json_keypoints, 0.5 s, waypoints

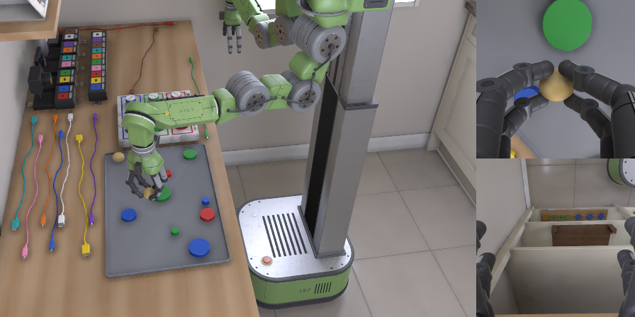R 188 -542 -4, 0 0 -100, 0 100 0, 126, tips 18 -74 147, 18 74 147, -18 74 147, -18 -74 147. L 576 366 67, 0 0 -100, -89 45 0, 3, tips 19 10 145, 18 -9 145, -18 -14 146, -18 17 146. Base. Camera 551 1483 1157, -15 -74 -66, -98 17 3
{"right": {"points": [187.9, -541.9, 116.3, 187.6, -615.0, -3.7, 187.6, -468.9, -3.8], "thumb": [18.4, -73.8, 146.7], "index": [18.4, 73.7, 146.7], "middle": [-18.4, 73.7, 146.7], "ring": [-18.4, -73.7, 146.7]}, "left": {"points": [576.1, 366.2, 186.6, 565.3, 371.6, 66.6, 586.0, 361.0, 66.5], "thumb": [19.4, 9.7, 144.7], "index": [18.4, -9.5, 144.6], "middle": [-18.4, -14.4, 146.0], "ring": [-18.4, 16.7, 146.2]}, "base": [0.0, 0.0, 0.000]}

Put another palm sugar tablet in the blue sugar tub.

{"right": {"points": [187.7, -542.4, 115.9, 187.5, -615.5, -4.1, 187.5, -469.4, -4.0]}, "left": {"points": [597.0, 173.7, 195.2, 588.6, 179.8, 75.3, 603.6, 166.6, 75.2], "thumb": [18.4, 5.5, 143.2], "index": [18.4, -1.1, 140.8], "middle": [-18.4, -1.9, 141.3], "ring": [-18.4, 3.9, 141.4]}, "base": [0.0, 0.1, 0.000]}
